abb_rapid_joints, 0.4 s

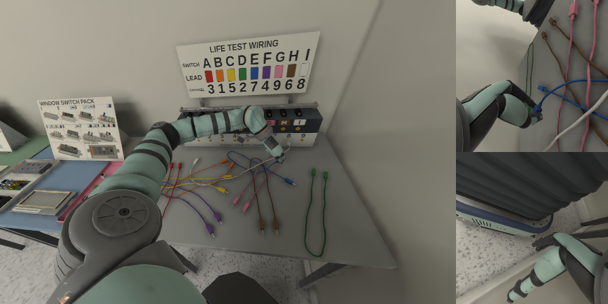R joints -15 13 -17 52 36 -22 -63, 57 -299 383, -21 -43 -88, 50 72 -47, 81, tips 13 -10 103, 18 89 104, 3 90 105. L joints 62 65 -52 90 -84 71 65, 544 203 908, 40 -17 -90, 38 92 0, 2, tips 12 -30 104, 13 -50 105, 6 -38 52. Torso joints 220. Base. Head 41 37. Camera 138 58 1348, 51 52 -68, 65 -76 -10
T_ROB_R: MoveAbsJ [-15.3,13.5,-17.0,52.2,35.6,-21.6,-62.9], vmax, fine, tool0;
T_ROB_R: g_MoveTo 80.6;
T_ROB_R: Set_thumb [12.6,-10.4,103.3];
T_ROB_R: Set_index [17.8,89.0,104.3];
T_ROB_R: Set_middle [3.4,89.7,105.3];
T_ROB_L: MoveAbsJ [61.7,64.7,-52.0,89.9,-84.3,70.9,65.0], vmax, fine, tool0;
T_ROB_L: g_MoveTo 1.5;
T_ROB_L: Set_thumb [12.3,-29.8,104.1];
T_ROB_L: Set_index [13.1,-49.9,105.3];
T_ROB_L: Set_middle [5.7,-38.0,52.5];
Set_torso [219.9];
Set_base [0.0,0.0,0.0];
Set_head [40.8,36.7];

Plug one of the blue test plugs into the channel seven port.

T_ROB_R: Set_thumb [12.6,-10.3,103.3];
T_ROB_R: Set_middle [3.4,89.6,105.3];
T_ROB_L: MoveAbsJ [59.5,67.1,-50.6,94.1,-90.5,58.5,87.6], vmax, fine, tool0;
T_ROB_L: g_MoveTo 0.0;
T_ROB_L: Set_thumb [13.6,-37.5,101.5];
T_ROB_L: Set_index [14.1,-41.8,102.8];
T_ROB_L: Set_middle [5.7,-38.0,52.2];
Set_base [0.0,-0.1,0.0];
